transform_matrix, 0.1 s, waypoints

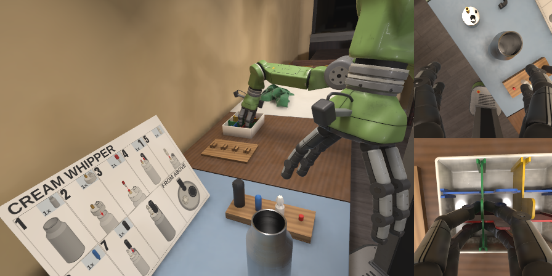R 320 -601 42, 21 -22 -95, -77 -64 -2, 0, tips 18 -7 146, 18 7 146, -18 8 146, -18 -8 146. L 569 126 259, 26 3 -97, 10 -99 0, 126, tips 18 74 147, 18 -74 147, -18 -74 147, -18 74 147. Base. Camera 812 325 506, -27 -85 -45, -93 36 -11
right matrix: 0.607 -0.768 0.205 0.320 -0.736 -0.640 -0.220 -0.601 0.301 -0.017 -0.954 0.042; gripper: 0.000; thumb: 0.018 -0.007 0.146; index: 0.018 0.007 0.146; middle: -0.018 0.008 0.146; ring: -0.018 -0.008 0.146
left matrix: 0.960 0.101 0.260 0.569 0.098 -0.995 0.027 0.126 0.262 -0.001 -0.965 0.259; gripper: 0.126; thumb: 0.018 0.074 0.147; index: 0.018 -0.074 0.147; middle: -0.018 -0.074 0.147; ring: -0.018 0.074 0.147
base: 0.000 0.000 0.000

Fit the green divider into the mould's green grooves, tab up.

right matrix: 0.604 -0.767 0.216 0.321 -0.732 -0.641 -0.231 -0.603 0.316 -0.018 -0.949 0.041; gripper: 0.003; thumb: 0.018 -0.010 0.146; index: 0.018 0.009 0.146; middle: -0.018 0.010 0.146; ring: -0.018 -0.010 0.146
left matrix: 0.960 0.101 0.260 0.569 0.097 -0.995 0.028 0.126 0.261 -0.002 -0.965 0.259
base: 0.001 0.000 0.000
